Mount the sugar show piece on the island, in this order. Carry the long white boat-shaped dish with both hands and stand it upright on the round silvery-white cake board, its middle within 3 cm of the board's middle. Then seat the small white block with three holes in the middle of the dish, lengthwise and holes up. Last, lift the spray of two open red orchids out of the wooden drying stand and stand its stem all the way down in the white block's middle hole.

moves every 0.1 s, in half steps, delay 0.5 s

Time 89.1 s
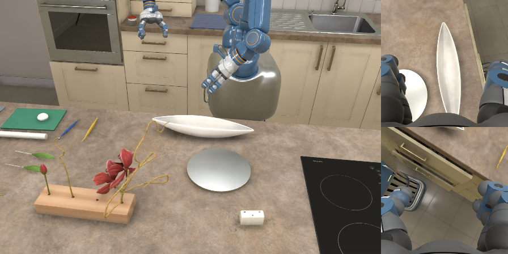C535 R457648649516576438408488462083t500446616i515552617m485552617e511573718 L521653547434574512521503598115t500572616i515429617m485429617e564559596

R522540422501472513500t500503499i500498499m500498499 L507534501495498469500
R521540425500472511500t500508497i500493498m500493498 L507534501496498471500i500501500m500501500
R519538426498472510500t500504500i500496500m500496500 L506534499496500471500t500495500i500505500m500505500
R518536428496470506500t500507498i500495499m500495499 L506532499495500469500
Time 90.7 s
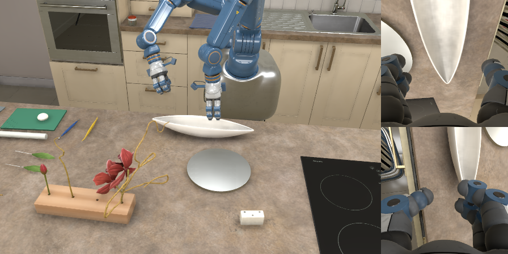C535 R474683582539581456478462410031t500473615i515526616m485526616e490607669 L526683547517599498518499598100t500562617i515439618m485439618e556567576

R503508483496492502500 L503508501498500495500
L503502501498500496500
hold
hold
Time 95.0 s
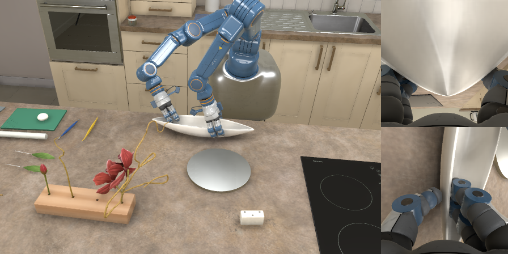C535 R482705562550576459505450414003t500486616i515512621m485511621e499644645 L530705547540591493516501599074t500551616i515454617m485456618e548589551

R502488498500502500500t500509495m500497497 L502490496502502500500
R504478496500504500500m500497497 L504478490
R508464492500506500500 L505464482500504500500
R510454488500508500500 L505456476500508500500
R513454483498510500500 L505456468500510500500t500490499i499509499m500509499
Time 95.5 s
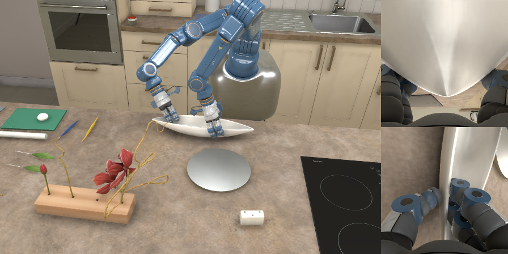C535 R482705562550576459505450414000t500486616i515510620m485507619e499644645 L530705547540591493516501599071t500548616i516454617m485456617e548589551

R517464479498512500500 L506464460500512500500
R519476473500514498500 L508476450500516500500t500490499i500511499m501509499
R523486469500516498500i503492495m501497497 L510486444500518500500
R525494467500518500500 L510494440500518500500
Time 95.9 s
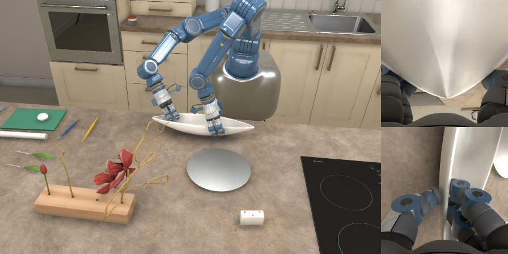C535 R483701560548577458503450413000t500486616i514511620m484507619e497639646 L531701544540591493518500598069t500547616i516455617m485456617e550586554

R527498465500520500500 L509498438500520500500
R529498465498520500500 L509500436500520500500e513514485
R529498463498520500500 L509500434500520500500e515516483
R531500463500520500500 L507502436500520500500
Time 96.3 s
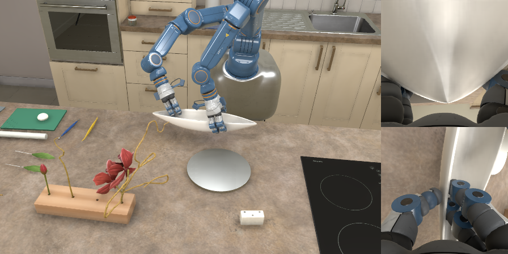C535 R486693556544576453495450413000t500486615i514511620m484507619e498631646 L532694536539591489527500596066t500545616i515456617m484458617e553581558

R531500463500520500500 L507502436498522500500
R531500463498520500500 L507500436498522500500
R530498461498520500500i503491496m501498498 L505500436500520500500
R532498461500520500500 L507500436500520500500
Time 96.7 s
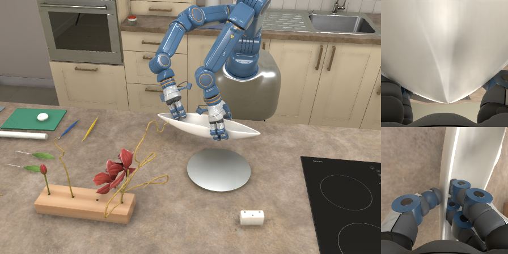C535 R491693548537576447482450415000t500486615i514511620m484507619e501627644 L534693522537591484541500591066t500545616i515456617m484458617e555583556

R534500459500520500500 L507502436500522500500
R534500459498522500500 L505502438500522500500e515524481
R532500459498520500500 L506502440500520500500
R532502459500520500500 L504502440498520500500
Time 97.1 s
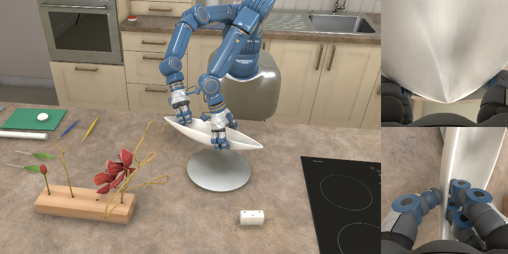C535 R498693540529577442470450419000t500486615i514511620m484507619e506624640 L536693507534591478554500584066t500545616i515456617m484458617e557586553

R530504461500518500500 L504504444498518500500
R523514471498514500500 L502514460500514500500
R515526483498508502500 L501526476500510500500
R506532494500504502500 L500532490
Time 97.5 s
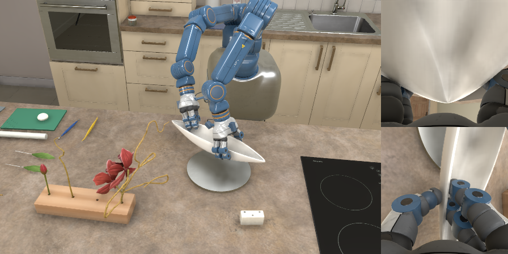C535 R505693531519577439457450425000t500486615i514511620m484507619e514624634 L537693493531591473567500575066t500545616i515456617m484458617e559591549

R500532498 L498532498
R500526500t499509495i504491495m501498498 L498526502
R500516500 L500518504
R502508500 L500508502
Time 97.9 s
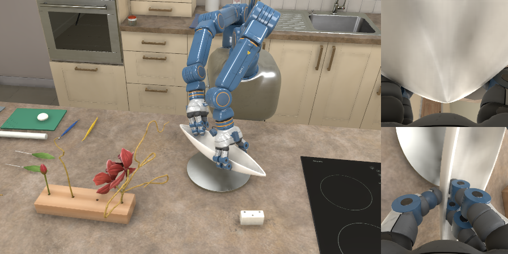C535 R511695523512576437448450431000t500486615i514511620m484507619e523627628 L539695481527591469575500566066t500545616i515456617m484458617e561596545

hold
hold
L500502502
L500504502
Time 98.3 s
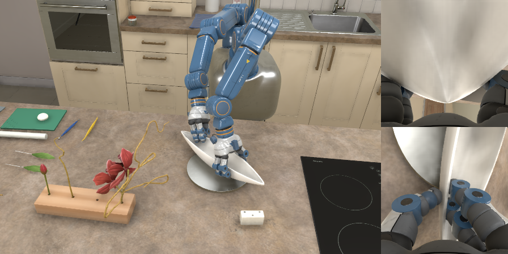C535 R512702522510577437447450431000t500486615i514511620m484507619e525633627 L538702479526591469577500564066t500545616i515456617m485458617e560601542

L500506502
R500500500t499507496i502493496m501502500 L500506502t500493499i499507499m501506499
Rt500502499i501498499m500499500 Lt500498500i500503500m500502500
Rt500499500i500501499m500501500 L500502502500500500500t500501500i500499500m500499500
Rt500498500i500504499m500501501 L500502502t500501500i500499500
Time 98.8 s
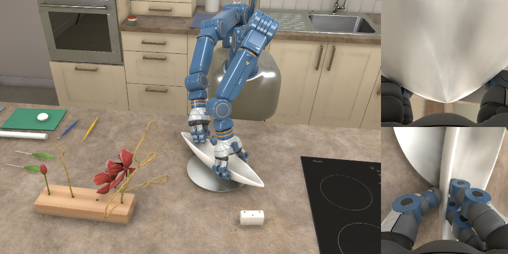C535 R512703522510577437447450432000t500486615i514511620m484507619e525634627 L539703479526591468577500564066t500545616i515456617m485458617e560602542

Rt500497500i500503497m500502501 Lt500502500i500498500m500498500
Rt500497500i500504499m500503499 Lt500502500i500498500m500498500
Rt500493500i501508499m500509497 Lt500506500i500494500m500492500
Rt500492500i501507499m500511498 Lt500508500i500492500m500491500
